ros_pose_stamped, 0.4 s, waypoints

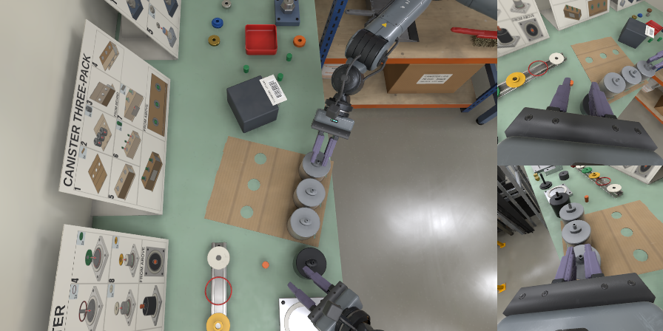R 552 1 97, 18 81 -56, 98 -22 0, 19. L 587 309 160, 61 -51 -60, -64 -77 0, 37. Base. Camera 720 333 954, 1 -32 -95, -99 -11 3
right_pose: {position: {x: 0.5515, y: 0.0015, z: 0.0966}, orientation: {x: -0.689, y: -0.553, z: -0.366, w: 0.294}}
right_gripper: {position: 0.0194}
left_pose: {position: {x: 0.5874, y: 0.3094, z: 0.1600}, orientation: {x: 0.842, y: -0.304, z: 0.419, w: 0.152}}
left_gripper: {position: 0.0368}
base: {forward: 0.0000, left: 0.0000, turn_left: 0.000}

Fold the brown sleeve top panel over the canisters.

right_pose: {position: {x: 0.5502, y: -0.0058, z: 0.1093}, orientation: {x: -0.688, y: -0.553, z: -0.365, w: 0.294}}
right_gripper: {position: 0.0281}
left_pose: {position: {x: 0.5874, y: 0.3095, z: 0.1600}, orientation: {x: 0.842, y: -0.304, z: 0.419, w: 0.152}}
